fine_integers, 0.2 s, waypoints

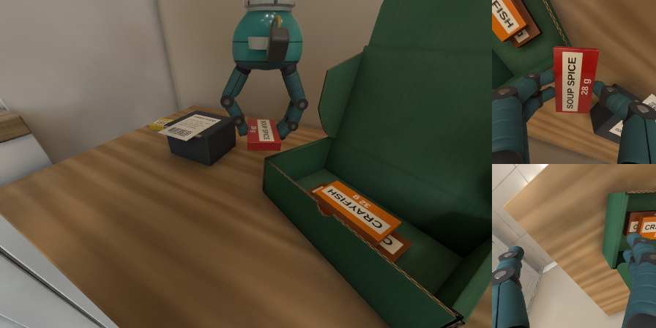R 350 -111 144, 1 4 -100, 23 97 4, 126, tips 0 -75 146, 12 74 147, -12 74 146. L 388 250 115, 0 0 -100, -72 70 0, 44, tips 0 31 145, 12 -30 146, -12 -30 146. Base. Head 46 35. Camera 169 63 241, 57 59 -57, 72 -70 0
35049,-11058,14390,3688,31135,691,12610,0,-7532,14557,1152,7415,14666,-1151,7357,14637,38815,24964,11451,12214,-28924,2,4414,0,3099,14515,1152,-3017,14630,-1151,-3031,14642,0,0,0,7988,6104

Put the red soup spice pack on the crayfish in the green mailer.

35058,-11042,14388,3689,31135,702,12610,0,-7596,14570,1152,7407,14620,-1152,7404,14710,37541,19785,11451,14567,-27813,5,2952,0,1945,14238,1152,-2136,14437,-1151,-2178,14466,4,11,1,7971,6104
